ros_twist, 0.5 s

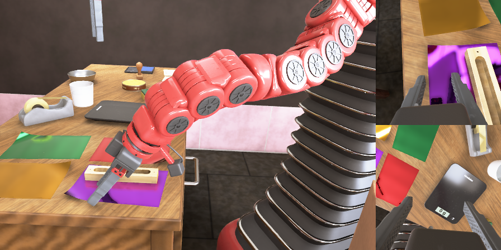R 686 -188 271, 0 0 -100, 0 -100 0, 80. L 745 155 16, 50 -31 -81, -46 -89 6, 40. Camera 783 663 378, -37 -84 -40, -92 38 5

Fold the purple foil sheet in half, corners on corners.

right_twist: {linear: {x: 0.000, y: 0.000, z: 0.000}, angular: {x: 0.00, y: 0.00, z: 0.00}}
right_gripper: {position: 0.080}
left_twist: {linear: {x: -0.010, y: -0.009, z: 0.002}, angular: {x: -0.01, y: 0.00, z: -0.01}}
left_gripper: {position: 0.040}
